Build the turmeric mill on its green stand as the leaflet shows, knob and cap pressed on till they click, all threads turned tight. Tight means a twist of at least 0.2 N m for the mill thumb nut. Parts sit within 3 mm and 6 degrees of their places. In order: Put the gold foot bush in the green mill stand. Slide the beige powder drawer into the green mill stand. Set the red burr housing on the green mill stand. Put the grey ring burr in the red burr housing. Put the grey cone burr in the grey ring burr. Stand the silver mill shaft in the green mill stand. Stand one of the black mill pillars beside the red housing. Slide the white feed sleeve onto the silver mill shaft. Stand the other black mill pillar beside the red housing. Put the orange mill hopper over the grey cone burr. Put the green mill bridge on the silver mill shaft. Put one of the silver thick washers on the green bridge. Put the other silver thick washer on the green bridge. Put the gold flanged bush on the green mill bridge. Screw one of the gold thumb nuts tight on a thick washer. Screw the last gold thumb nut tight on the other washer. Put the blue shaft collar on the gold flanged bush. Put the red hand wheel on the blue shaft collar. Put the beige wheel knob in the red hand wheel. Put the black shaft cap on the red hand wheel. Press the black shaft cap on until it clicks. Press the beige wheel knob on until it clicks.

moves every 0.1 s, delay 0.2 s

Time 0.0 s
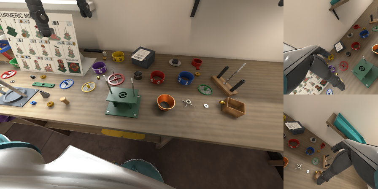C555 R567509300500600500530500595096t515488623i521606624m504606625e611493236 L460517311500600500470500405096t515512623i521394624m504394625e388504288 E518554

hold
R500497499e500501503 L500497499
R499490498e500501509 L499491498e504498508
R499482498e499498512 L499482498501500500500e507495511
R499476498501500500500e496493512 L500476499e509490511
R500473499e495490510 L500473499e510486508
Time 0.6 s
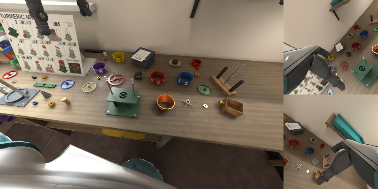C555 R567508301500600500530500595096t515488623i521606624m504606625e611496240 L460516312500600500470500405096t515512623i521394624m504394625e390506292 E518554

R500475500e495488507 L500476499e507485505
R500478500e495487505 L500478500e505485503
R500480500e495487504 L500479501e504485502
R500480501e495487504 L501479501e505485502
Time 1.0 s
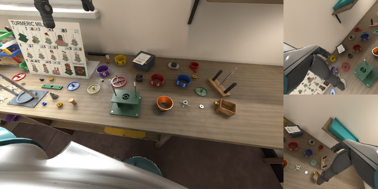C555 R568507305500600501530499595096t515488623i521606624m504606625e611500247 L461514316500600501470501405096t515512623i521394624m504394625e395509299 E518554

R500481501e495488504 L500481501e504486502
R501481501e495488505 L500481501e505486502
R501483502e495490506 L501483501e504487502
R501489502499500500500e496494506 L501488502499500500500e501489500
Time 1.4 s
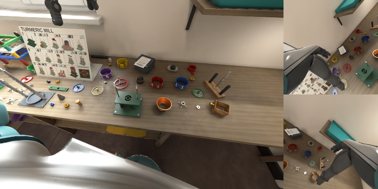C555 R570508309500600501530499595096t515488623i521606624m504606625e610504252 L462515320500600501470501405096t515512623i521394624m504394625e397512303 E518554

R501497502e498499504
L500500502
hold
hold
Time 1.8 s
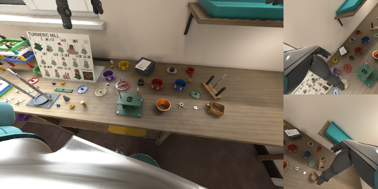C555 R571511312500600500530500595096t515488623i521606624m504606625e610508257 L464518323500600499470500405096t515512623i521394624m504394625e399514306 E518554

hold
hold
E490495
E467484
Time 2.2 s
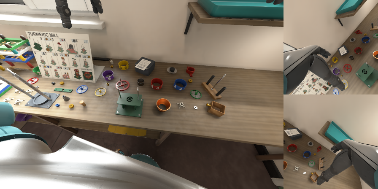C555 R571510312500600500530500595096t515488623i521606624m504606625e609508257 L463517323500600500470500405096t515512623i521394624m504394625e399514306 E518554

E442472
E431466
E442471
hold
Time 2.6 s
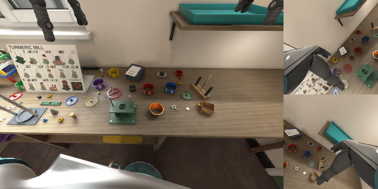C549 R554512323500600500511500599096t515488623i521606624m504606625e603510276 L447519313500600500488500401096t515512623i521394624m504394625e387516284 E507548

hold
hold
hold
hold
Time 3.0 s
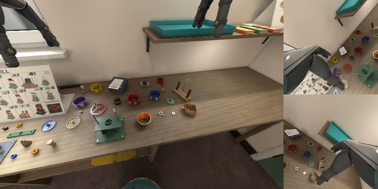C546 R543513328500600500500500600096t515488623i521606624m504606625e596511287 L437520306500600500500500400096t515512623i521394624m504394625e381517270 E500545

hold
hold
hold
Li501500500
Li502500500m501500500
Lm502500500
Li502500500
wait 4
R502509501500501500500t500505501i500495501m500494500e506502497 L497509503500503500500t500495501i500508501m500506500e493505493
R505519503t500511501i500489501m500489500e514504493 L493519506500506500500t500490501i500514501m500511500e487512487
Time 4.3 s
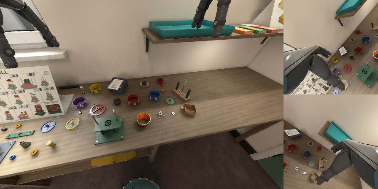C546 R542513328500600500499500600096t515488623i521606624m504606625e596511287 L437520306500600500500500400096t515512623i524395624m506394625e381517269 E500545

R509530504500502500500i500493501m500488500e522507488 L487529510500510500500t500488501i500514501m500512500
R512537505500503500500t500506500i500495500m500495500e525508485 L484537513500513500500t500487500i500511500m500512500
R514545506500503500500t500501500i500499500e525514486 L482544515500516500500t500488500i500511500m500512500
R515550507500503500500t500507501i500494500m500498500e523521489 L480548516500517500500t500488500i500511500m500512500
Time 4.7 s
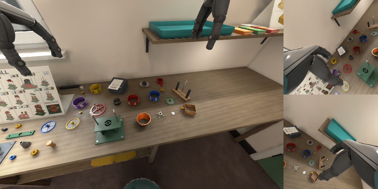C546 R546525330500600500502500600082t515499624i521597626m504595625e604514283 L432532310500600500487500401076t515500624i524410626m506406625e374525263 E500545

R516552507500504500500t500502500i500499500m500498500 L479549517500517500500t500487500i500511500m500512500
R516552507500504500500t500504500i500499500m500499500 L479550517501517500500t500488500i500512500m500512500
R516552507500504500500t500498500m500499500 L479550518501517500500t500490500i500512500m500512500
R516552507500504500500 L479550518500517500500t500491500i500506500m500512500
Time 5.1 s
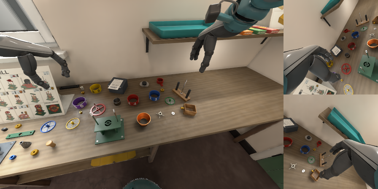C546 R552546333500600500507500600077t515502625i521594626m504594625e612524279 L424552317500600500464500407048t515485624i524423626m506421625e367536250 E500545

R516552507500504500500t500498500 L479549517500518500500t500492500i500505500m500505500
R516552507500504500500 L479550517501518500500t500497500m500504500
R516552507500503500500 L479550517501517500500t500497500
R516552507500503500500 L480550517500517500500i500503499m500503499
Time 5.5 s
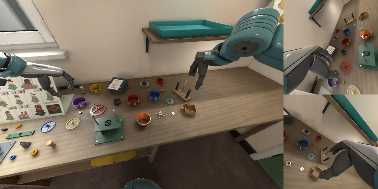C546 R559568336500600500513500599078t515500625i521594626m504593625e618535275 L415573324500600500441500419029t515476624i524432626m506431625e366541244 E500545

R516552507500504500500 L481550517500518500500t500493499i499504499m500505499
R515552507500504500500 L480550517501518501500t500499500i500501500m500501500
R514549506500504500500 L481548515501517501500i500499500m501499500
R513545505500503500500 L484544514501516501500t500502500e509514520
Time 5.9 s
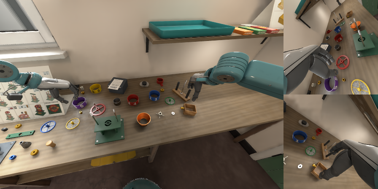C546 R565589338500600500518500598078t515500625i521594626m504593625e621544272 L407594331501600500423500436022t515472624i523435625m506435625e367547249 E500545

R510539504501503500500 L487538511500513500500t500501500
R508532504e500509498 L489532509500511500500i500499500
R505524503500501500500e499505500 L492525506501508501500
R503517502500501500500 L496518504501506501500
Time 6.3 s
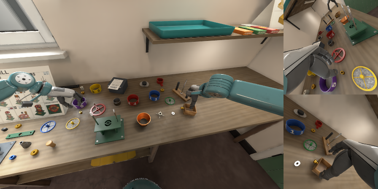C546 R569605340500600500522500598078t515500625i521594626m504593625e621549270 L401609335501600500413500450025t515474624i524433625m507433625e370551255 E500545

R501509500 L498509502
R501503500 L500503501500501500500
L500500500
hold
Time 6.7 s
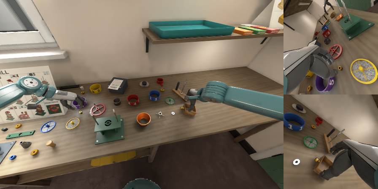C546 R570611341500600500523500597078t515500625i521594626m504593625e621552270 L400615337500600500410500457026t515474624i524433625m507433625e373555260 E500545

hold
L501507499
L503515498
L503520499
L502520499
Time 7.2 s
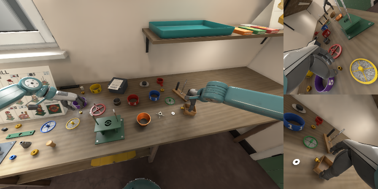C546 R570611341500600500523500597078t515500625i521594626m504593625e621552270 L400618336500600500410500457026t515474624i524433625m507433625e373556260 E500545

L501517500
L501512500
L500506500
hold
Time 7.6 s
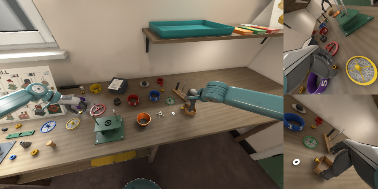C546 R570611341500600500523500597078t515500625i521594626m504593625e621552270 L401625336500600500410500457026t515474624i524433625m507433625e374559260 E500545

hold
Lt500497500i500502500m500502500
Lt500495500i500504500m500504500
hold
Lt500496500i500504500m500504500
Lt500496500i500504500m500504500
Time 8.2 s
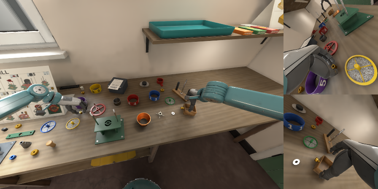C546 R570611341500600500523500597078t515500625i521594626m504593625e621552270 L401626336500600500410500457022t515472624i524434625m507434625e374559260 E500545

Lt500496500i500504500m500504500
Lt500496500i500504500m500504500
Lt500496500i500504500m500504500
Lt500496500i500504500m500504500
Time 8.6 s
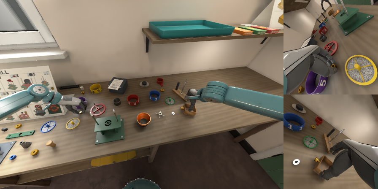C546 R570611341500600500523500597078t515500625i521594626m504593625e621552270 L401626336500600500410500457012t515467624i524439625m507439625e374559260 E500545

Lt500501500i500499500m500505500
Lt500497499i500501500m499501500
Lt500492498i499503499m499501499
hold
